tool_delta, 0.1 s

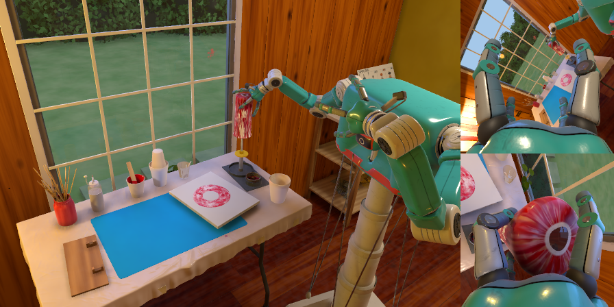R 89 695 1723, -65 72 25, 35 0 94, 78, tips 0 -47 123, 76 0 122, 0 45 123, -76 0 122. L 297 345 851, -23 11 97, 97 14 21, 126, tips 0 73 123, 73 0 123, 0 -73 123, -73 0 123. Base. Camera 1101, 1 50 87, 100 -3 0

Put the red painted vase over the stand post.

R470499528500500500485t500530491i500500500m500457484r500500500 L500500499 B500500500
